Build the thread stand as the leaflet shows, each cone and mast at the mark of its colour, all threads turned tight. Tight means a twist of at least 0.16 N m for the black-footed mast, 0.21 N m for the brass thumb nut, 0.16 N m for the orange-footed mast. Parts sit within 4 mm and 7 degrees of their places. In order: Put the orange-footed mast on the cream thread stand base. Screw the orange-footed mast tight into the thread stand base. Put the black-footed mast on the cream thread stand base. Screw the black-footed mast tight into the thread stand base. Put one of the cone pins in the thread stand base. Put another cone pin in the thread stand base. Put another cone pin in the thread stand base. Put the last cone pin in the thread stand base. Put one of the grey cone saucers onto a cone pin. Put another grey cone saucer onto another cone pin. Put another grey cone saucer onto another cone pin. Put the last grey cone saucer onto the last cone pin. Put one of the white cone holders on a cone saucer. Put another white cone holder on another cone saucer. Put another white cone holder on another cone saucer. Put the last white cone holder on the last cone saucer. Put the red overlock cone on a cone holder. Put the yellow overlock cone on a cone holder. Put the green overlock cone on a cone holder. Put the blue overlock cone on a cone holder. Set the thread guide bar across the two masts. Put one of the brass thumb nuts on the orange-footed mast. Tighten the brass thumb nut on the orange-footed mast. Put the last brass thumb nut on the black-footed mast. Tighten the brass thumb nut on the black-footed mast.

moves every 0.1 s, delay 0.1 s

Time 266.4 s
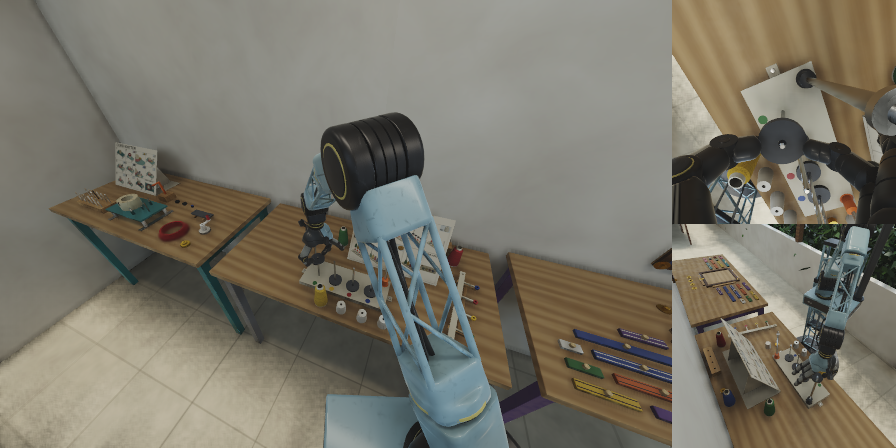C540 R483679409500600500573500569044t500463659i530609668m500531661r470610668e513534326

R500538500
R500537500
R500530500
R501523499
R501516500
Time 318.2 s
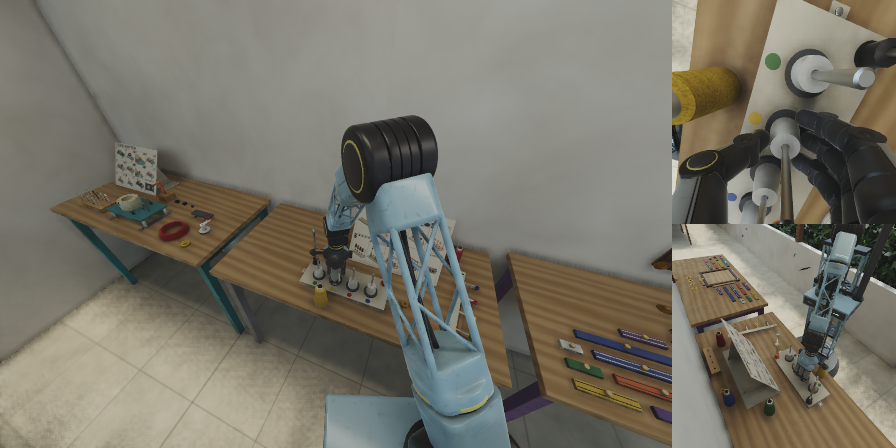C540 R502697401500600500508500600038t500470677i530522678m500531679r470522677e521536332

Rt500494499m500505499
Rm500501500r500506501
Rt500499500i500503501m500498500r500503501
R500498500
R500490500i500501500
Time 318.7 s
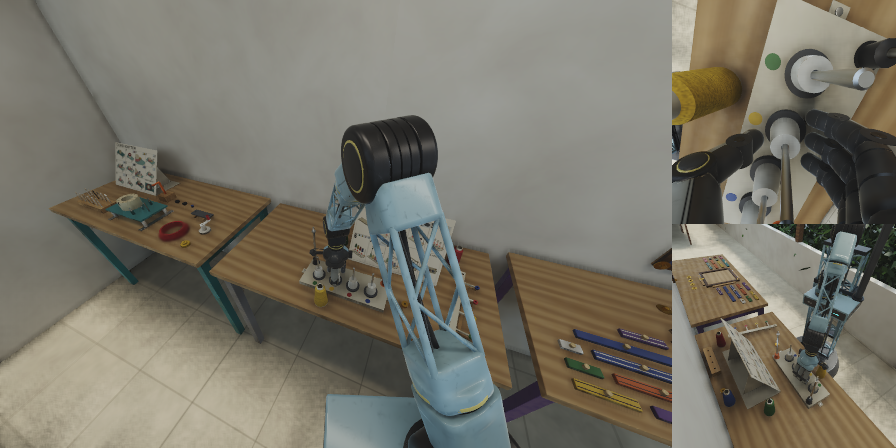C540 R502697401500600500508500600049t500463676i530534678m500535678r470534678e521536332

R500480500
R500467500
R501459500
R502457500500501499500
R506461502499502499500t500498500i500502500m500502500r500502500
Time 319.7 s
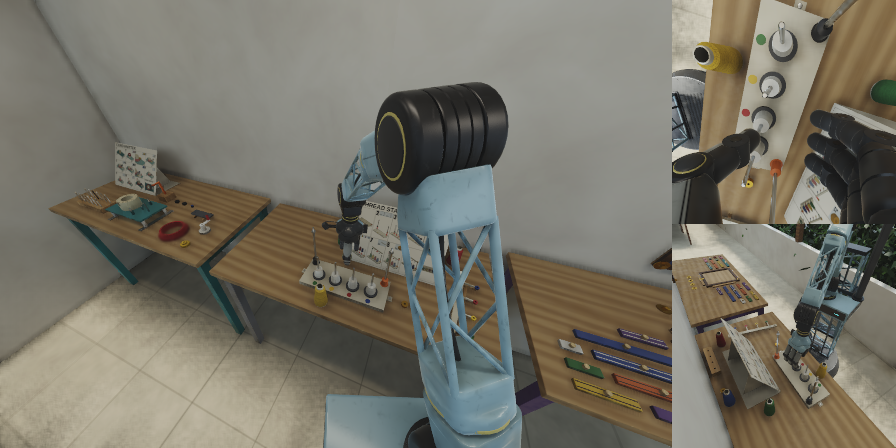C540 R517666408500600500515500599057t500459676i530539678m500539678r470539678e531524319

R555480522500505500500
R555480521500505500500
R555480521500505500500e515502506
R555480519500505499500
R555480518500505499500
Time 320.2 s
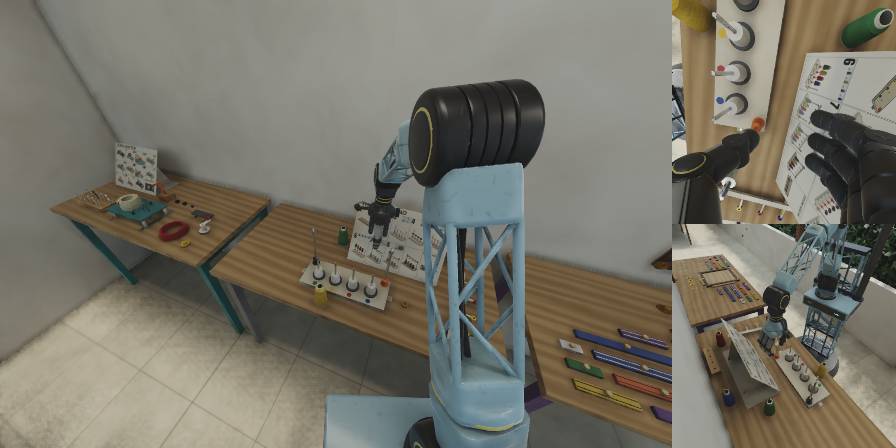C540 R547655419499600500524500597058t500459676i530539678m500539678r470539678e542523321

R556480516500506500500
R557480515500506500500
R557480513500505499500
R557480511500505499500
R558480510500505500500
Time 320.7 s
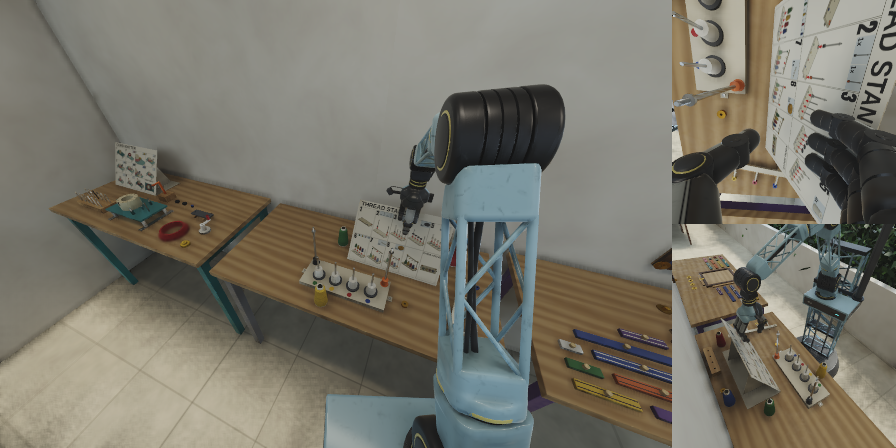C540 R578644427500600500534500594058t500459676i530539678m500539678r470539678e552525325

R558480508500505500500
R558480506500505500500
R558480505500505500500
R559481504501505499500
R559483503501506499500
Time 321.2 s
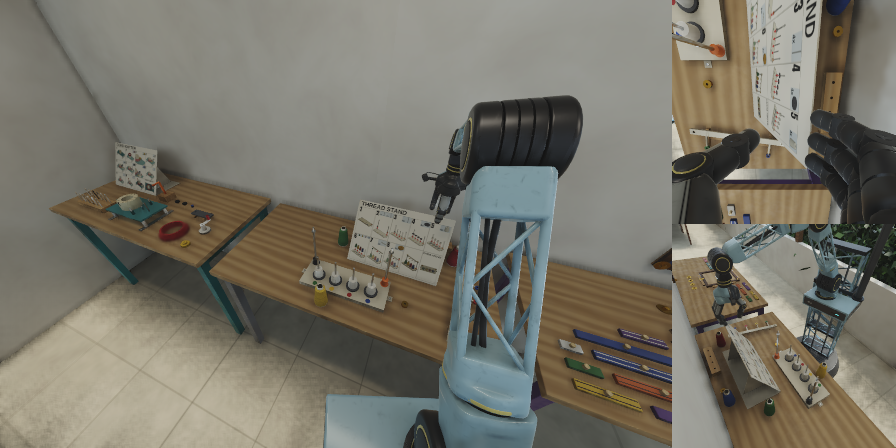C540 R609633431499600500543500590058t500459676i530539678m500539678r470539678e564529329

R558491502500506500500
R558501503500507500500
R551517503500508500500
R540531502500507499500
R526546501500507499500
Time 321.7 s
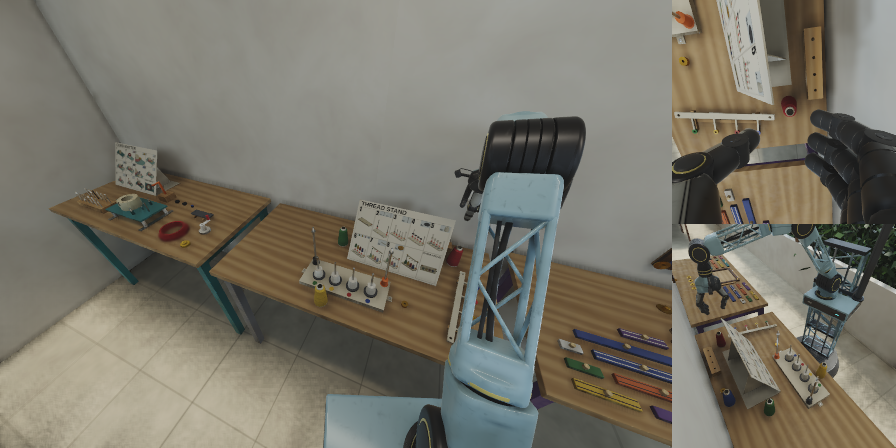C540 R639634433499600500554501584058t500459676i530539678m500539678r470539678e577537337

R515556501501507500500
R507561500501506500500
R502560500500505499500e501519518
R498553500500504499500e498517516
R498543500501503499500
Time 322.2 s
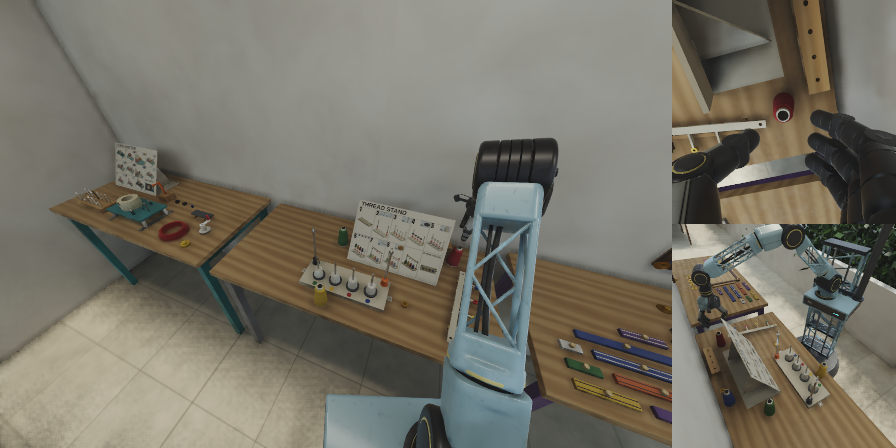C540 R645664433500600499563501578058t500459676i530539678m500539678r470539678e583548346

R500529499501503499500
R500518499
R499508501
hold
hold
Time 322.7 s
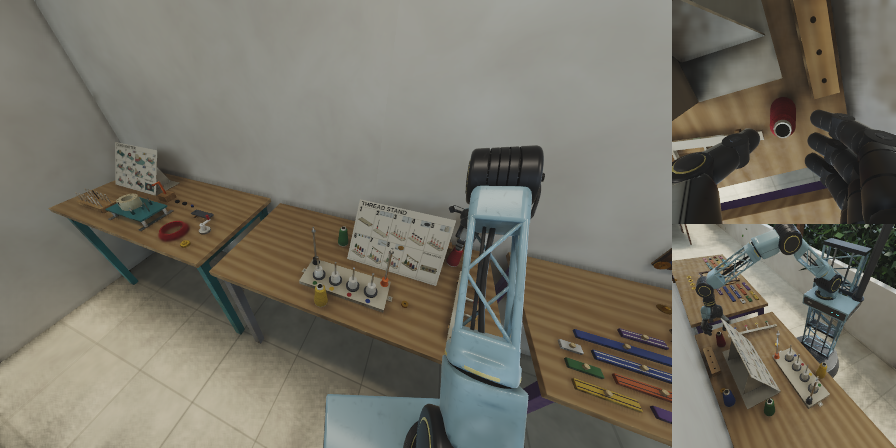C540 R645676433500600500566500575058t500459676i530539678m500539678r470539678e584553350

hold
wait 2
R500509499
R501518498
R501527498
R500529499
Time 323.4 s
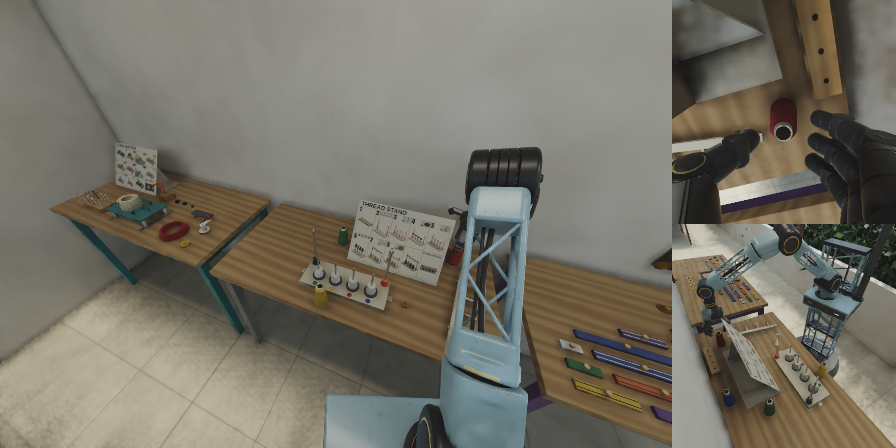C540 R645680432500600500566500576058t500459676i530539678m500539678r470539678e584554351

R500524500
R500515500
R500506499
R500501500
hold
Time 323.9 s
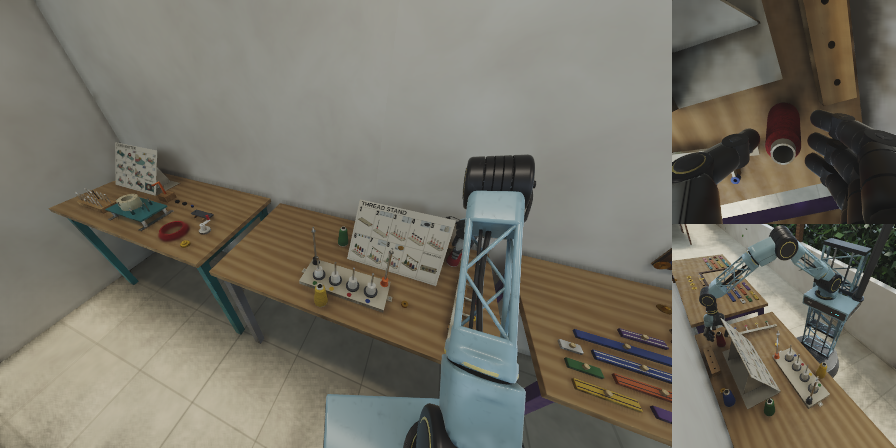C540 R645690432500600500566500576058t500459676i530539678m500539678r470539678e586559354

R500500500t500502500i500499500m500498500r500498500
Rt500505500i500495500m500494500r500494500
Rt500508500i500492500m500491500r500491500
Rt500511500i500489500m500489500r500489500
Rt500511500i500490500m500494500r500495500
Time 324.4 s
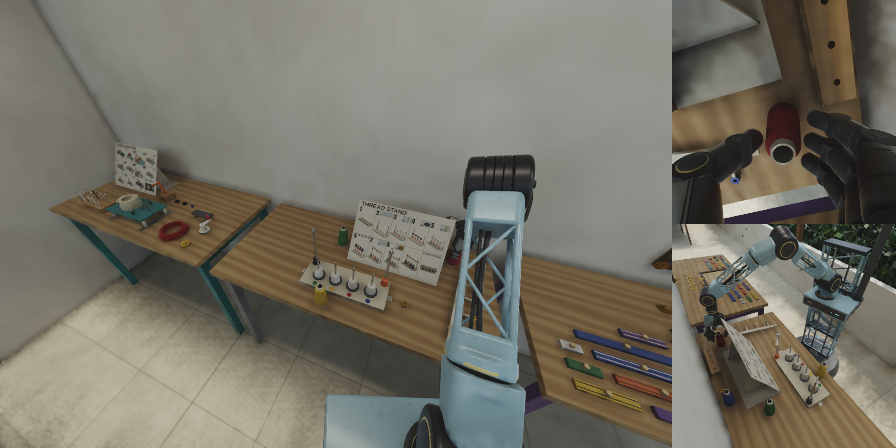C540 R645690432500600500566500576046t500464676i530534678m500533678r470533678e586559354

Rt500505500i500496500m500494500r500495500
Rt500501500i500501500m500498499r500499500
Rt500504498i500500499m500495498r500497499
Rt500509497i500497499m500493498r500496499
Rt500512496i500495499m500491498r500495498
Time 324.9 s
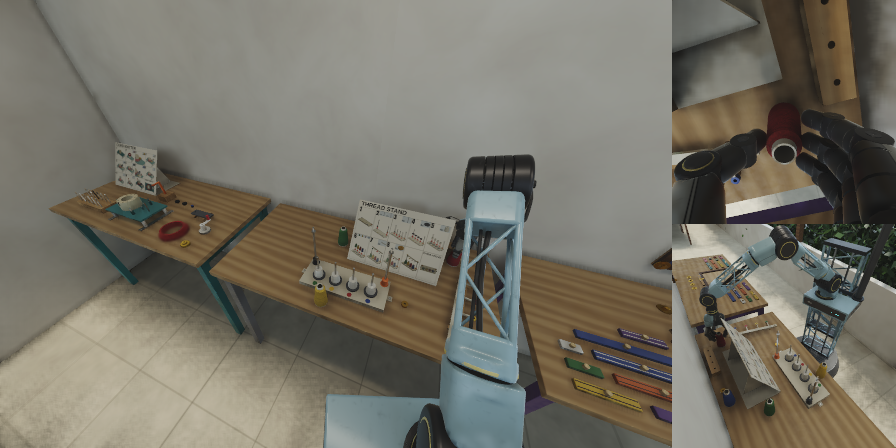C540 R645690432500600500566500576039t500468676i530528677m500531678r470526678e586559354

Rt500511497
Ri500497499m500489497r500497499
R500500500500500501500
Ri500498500m500488497
Rm500487497r500499500
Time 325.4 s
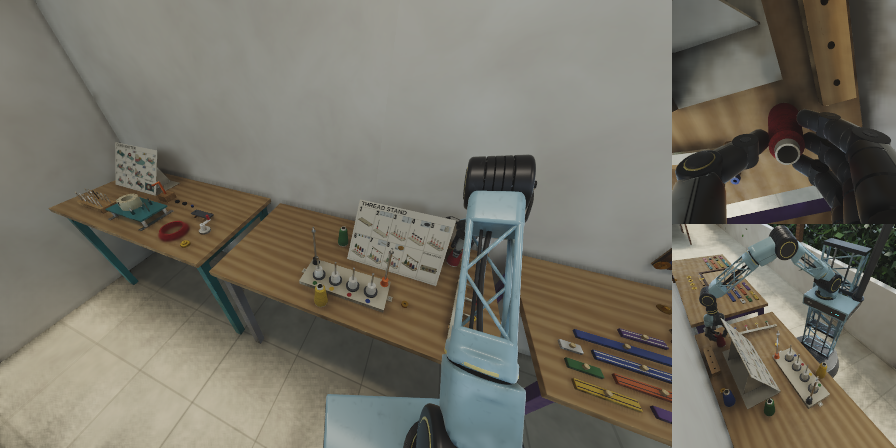C540 R645690432500600500566500576038t500471675i530523676m500532679r470522676e586559354

R499498500t500512497i500498500m500486497r500498500
R499491500t500520493i500494498m500481495r500494498
R500480500500499500500t500521492i500493498m500480494r500493498
R500462500500497500500t500520493m500478493
R500448499500496500500t500515495i500498500m500480495r500498500
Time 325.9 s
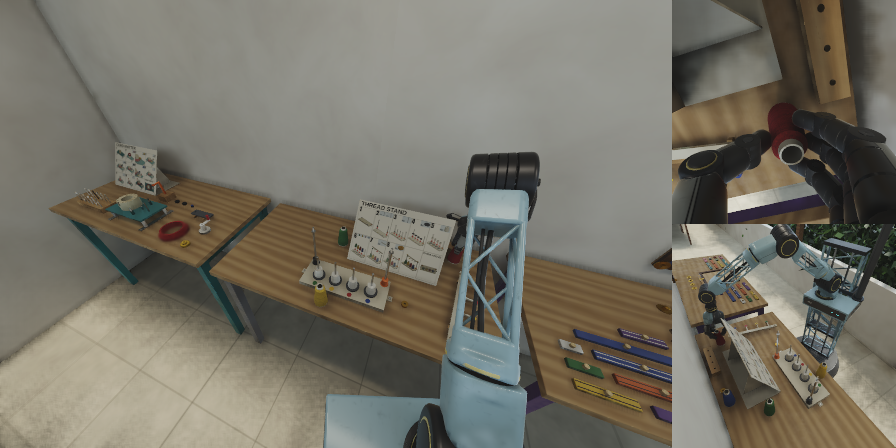C540 R645684432500600500565500576037t500475674i530517675m500534679r470516675e586557353

R500439499500496500500t500512496m500481495r500501501
R500438500500495500500t500510498i500501501m500482496r500502502
R501438500500495500500t500507498i500502501m500483496r500503501
R500439499499495500500t500506499i500503501r500503501
R500438500499495500500t500505499i500504501m500485497r500504501
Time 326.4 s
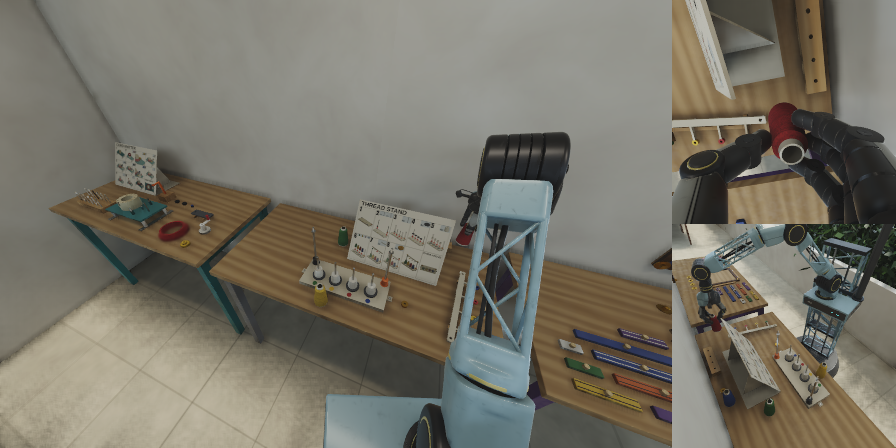C540 R645649432500600501557499582037t500474675i530518676m500535679r470517676e582542341

R500438501499495500500t500503499i500505501m500486497e495488489
R497439500499495501500t500503499m500487497r500503501e495490490
R491441499500494501500t500503499m500488497
R481448498500494500500m500486496
R470457497500494500500t500508498i500499500m500485496r500499500
